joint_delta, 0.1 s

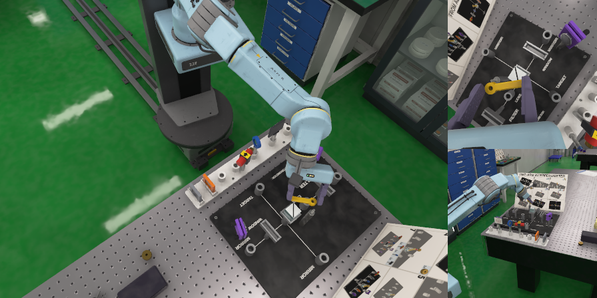R joints 15 65 48 56 117 -68 91, 834 -25 160, 52 -33 -79, -54 -84 0, 62. Torso joints 520. Camera 1010 -309 860, -44 22 -87, 40 92 3

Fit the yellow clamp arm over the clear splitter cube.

R495505506492498506479490
